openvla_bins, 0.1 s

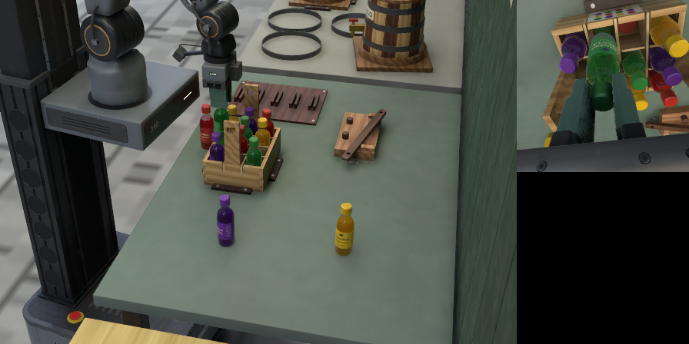R -85 -166 1672, 1 83 56, 24 -54 81, 20. Base. Camera 993, -1 -83 -56

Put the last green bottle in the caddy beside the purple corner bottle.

128 132 131 128 128 128 40 128 128 128
